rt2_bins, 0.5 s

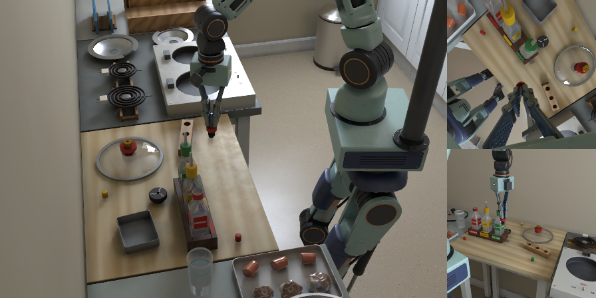R 427 44 1069, 1 0 -100, 98 -17 1, 8. Base. Camera 378 1264 1972, 1 -77 -64, -100 -1 0

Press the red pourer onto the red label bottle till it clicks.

0 118 218 153 128 128 128 255 128 128 128
